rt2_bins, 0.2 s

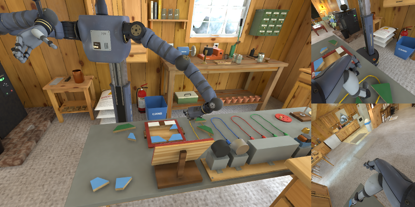R 530 -55 1310, 53 67 -52, 71 -69 -17, 96, tips 15 -12 123, 21 106 124, 4 106 125, -13 107 122, -28 104 102. L 218 610 858, -42 6 -90, 13 99 0, 30, tips 16 -16 107, 16 -79 108, 6 -43 74, -10 -40 66, -21 -39 59. Base. Camera 1040 457 1428, -85 -10 -51, -13 99 2

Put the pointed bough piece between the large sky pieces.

0 128 128 128 128 128 128 0 128 128 128 128 128 128 128 128 128 128 128 128 128 128 128 118 142 128 127 126 64 174 128 128 128 128 128 128 128 128 128 128 128 128 128 128 128 128 128 128
